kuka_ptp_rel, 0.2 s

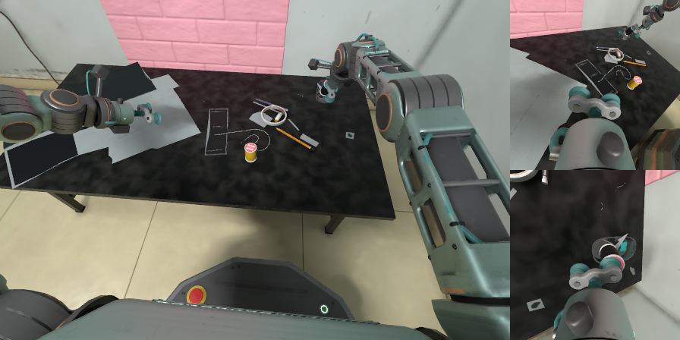R joints 99 -5 -7 33 -11 -43 100, 817 -188 70, 39 3 -92, 92 7 39, 0. L joints 147 50 -1 117 -16 -6 104, 561 311 170, 61 -56 -56, -67 -74 2, 40. Torso joints 124. Camera 120 6 613, 55 5 -84, 9 -100 0

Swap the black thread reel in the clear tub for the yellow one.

R: PTP_REL {A1 0.08, A2 0.01, A3 0.03, A4 -0.04, A5 0.01, A6 -0.12, A7 -0.01}
